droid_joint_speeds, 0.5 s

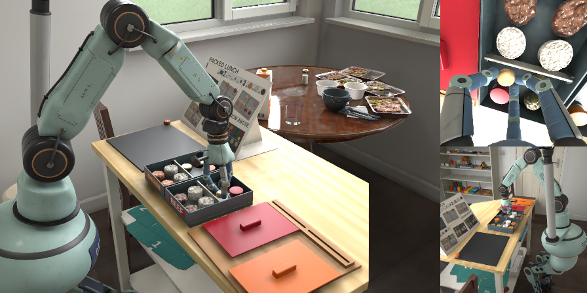R joints -12 20 113 -19 39 -66, 414 51 49, 1 -17 -99, -5 98 -17, 22, tips 0 -37 147, 9 5 147, -8 6 147. Torso joints 205. Base. Camera 196 -1033 752, 18 88 -45, 98 -20 0

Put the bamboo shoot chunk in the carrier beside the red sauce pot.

[0.00, 0.06, 0.01, -0.03, -0.06, 0.03, 0.94, 0.000, 0.000, 0.000, 0.000, 0.000, 0.000, 0.000, 0.000, 0.000, 0.000, 0.000, 0.000, 0.000]
